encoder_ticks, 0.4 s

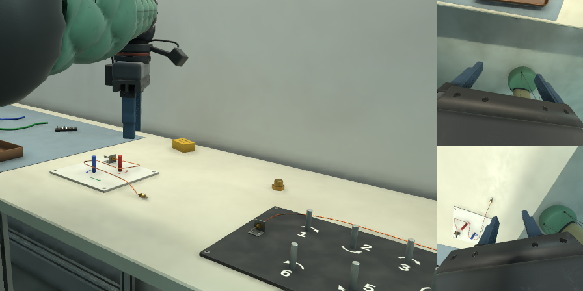R joints 98 28 -92 72 -84 93 -87, 956 -140 165, -1 0 -100, -75 -66 0, 50. L joints 108 68 -94 117 101 -98 49, 657 385 221, 0 0 -100, 0 -100 0, 110. Torso joints 579. Camera 464 -759 346, 74 62 -26, 65 -76 5
3158,2366,996,2867,1092,3103,1053,50,3272,2825,981,3376,3198,932,2606,110,579

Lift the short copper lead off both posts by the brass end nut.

3115,2282,977,2737,1069,3058,1337,50,3272,2824,982,3375,3199,932,2607,110,579
